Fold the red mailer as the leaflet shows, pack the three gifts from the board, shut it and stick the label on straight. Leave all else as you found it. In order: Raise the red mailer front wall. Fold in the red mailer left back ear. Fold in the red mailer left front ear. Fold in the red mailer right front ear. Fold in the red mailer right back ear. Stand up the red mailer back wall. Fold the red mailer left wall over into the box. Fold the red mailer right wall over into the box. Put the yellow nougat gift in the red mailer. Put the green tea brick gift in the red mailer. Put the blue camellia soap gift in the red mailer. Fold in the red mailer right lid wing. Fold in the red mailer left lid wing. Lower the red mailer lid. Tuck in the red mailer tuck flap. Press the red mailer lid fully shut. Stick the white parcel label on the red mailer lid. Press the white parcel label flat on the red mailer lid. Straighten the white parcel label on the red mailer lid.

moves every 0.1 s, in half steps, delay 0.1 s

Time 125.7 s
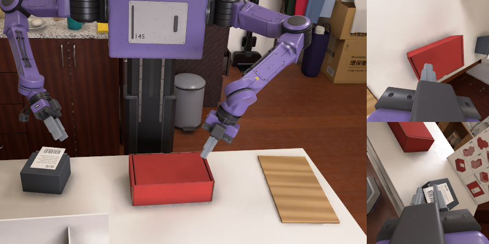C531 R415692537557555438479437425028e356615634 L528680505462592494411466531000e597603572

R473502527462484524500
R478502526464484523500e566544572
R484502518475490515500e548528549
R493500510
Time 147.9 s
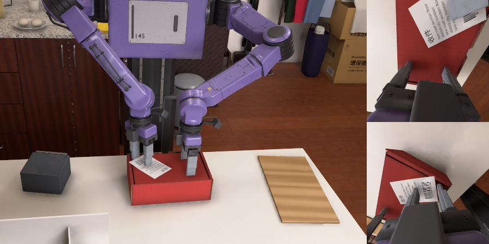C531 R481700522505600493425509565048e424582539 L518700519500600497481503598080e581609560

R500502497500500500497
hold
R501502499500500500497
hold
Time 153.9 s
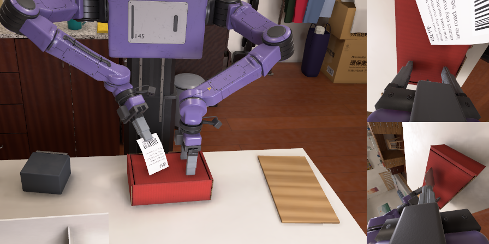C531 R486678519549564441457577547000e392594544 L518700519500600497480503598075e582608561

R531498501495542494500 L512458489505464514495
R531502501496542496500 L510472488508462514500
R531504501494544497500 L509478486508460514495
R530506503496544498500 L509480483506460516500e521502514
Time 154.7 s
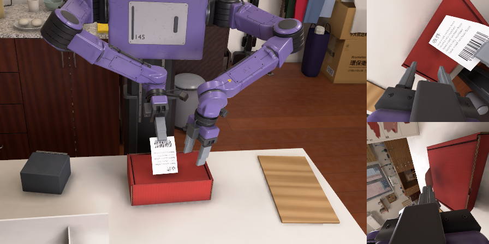C531 R497678520516558420488582557000e423601536 L522688514483599500440490579056e590604566

L506480483507460513495e518500513
L508482485508460514500
L511482485506460516495
L511480485506460516500
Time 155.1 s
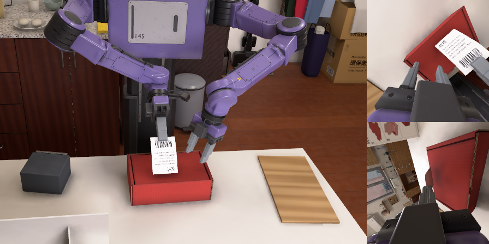C531 R497678520515558420489582557000e424601536 L523685512476597499425482564046e593603568

L509480483505460514495
L509480483506460516500
L509482483505462514495
L506486489504472510500
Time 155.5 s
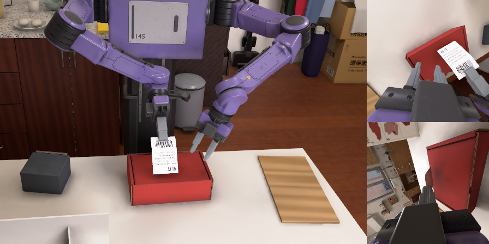C531 R497678520516558420489582556000e424601536 L525681509466594495413471540036e596602571

L503494494501486504495
hold
L500500500500500500495
hold
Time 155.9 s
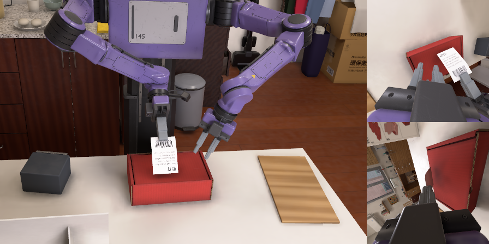C531 R497678520516558420489582556000e424601536 L526680507463593492410467529026e597602572

L500500500500500500495
hold
L500500500500500500495
R500500503
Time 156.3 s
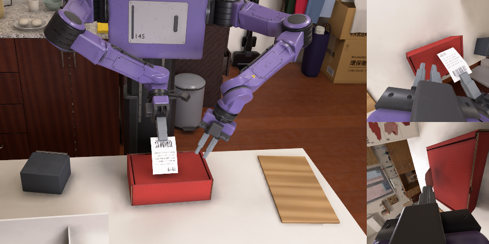C531 R497678520516558420489582557000e424601536 L526680507463593492410467529016e597602572

L499500501500500500497
hold
L500500500500500500497
hold
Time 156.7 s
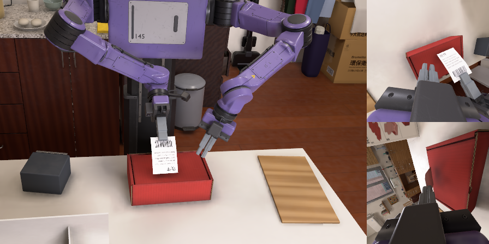C531 R497678520516558420489582557000e424601536 L526680507463593492410467529006e597602572

hold
R500516500 L470510497e485512484
R499534501e506528500 L442520493e485512484
R498548507 L418530491
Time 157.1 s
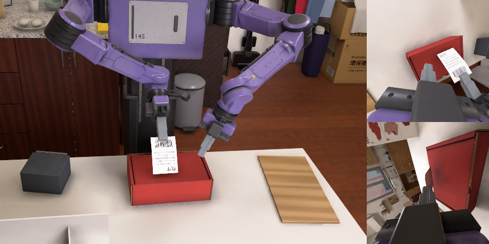C531 R497679520516557420489582556000e425601536 L525680507463593492410467528000e597602572

R495550513 L416530488
R496548517 L414534489
R496548520 L420538493
R496548520 L424544494e442528467
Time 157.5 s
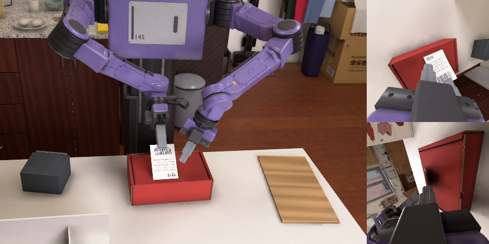C531 R497687522515558420489582557000e427607536 L510685505463593493410467528000e587605564

R496546517 L432546494
R498532510 L453536497
hold
R500504503
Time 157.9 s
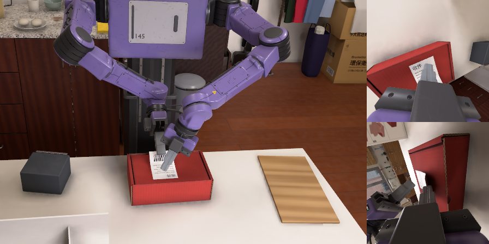C531 R496695525515557420489582556000e430612536 L498693504463593493410466529000e577610558

hold
hold
hold
R500498503 L499508501
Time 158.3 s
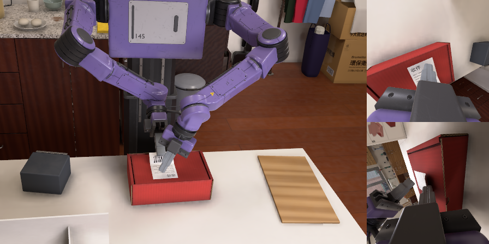C531 R496696525515557420489582556000e430612536 L498694504463593492410466529000e577610558

R500498506 L500518503
L498528504
R498500504 L500530503
L499522501
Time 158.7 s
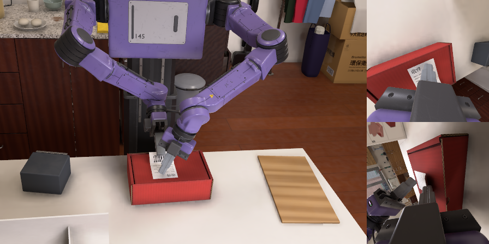C531 R496696525515557420489582556000e431612536 L498696504463593492410466529000e576611558

R499500501500500500510
R499500501500500500509
R499498501
R498490507
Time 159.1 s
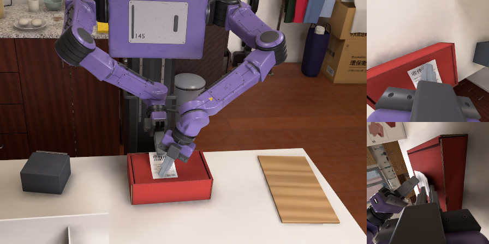C531 R496696526515557420489582556009e431612536 L498698504463593492410466529000e576612558

R496484517
R496478525
R493476531
R489472532
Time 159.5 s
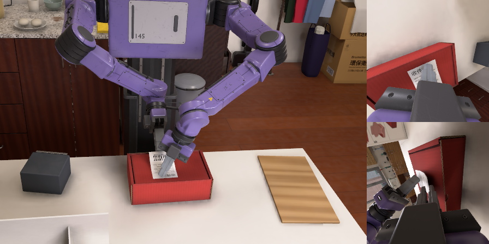C531 R496693528516557420489582556009e431610536 L498698504463593492410467529000e576612558

R479468530 L500502500
R453462516 L498490504
R428458501500500500516e434458496 L498478513e506492500
R415460478 L494478535
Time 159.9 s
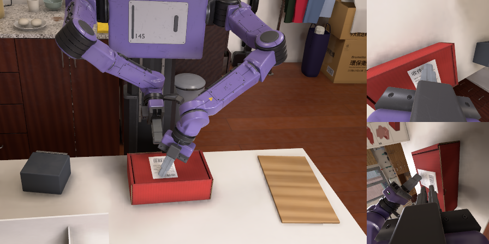C531 R492688534516557420489582556009e431606536 L498698505463593492410466529000e576612558

R414464457500500500532 L489488553
R419470439 L489512551
R425472428500502500518 L493526531
R429476424 L497526511
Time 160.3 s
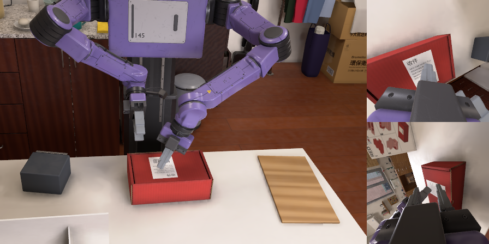C531 R477681527516558420489582557042e412598537 L496696512463593492410467529000e579609559

R434478425 L498512504
R453484449 L500488503
L498474510
L494476535e513486505
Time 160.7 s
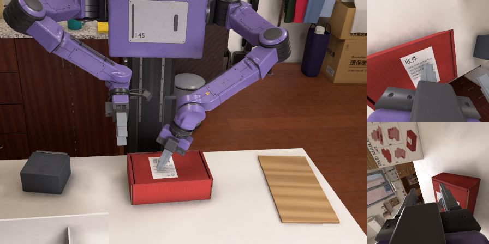C531 R466677515516558420490582557060e394592543 L496698513463593492410467529000e579609559

R501500501 L492492556
L492518556
L493528534
L495526513
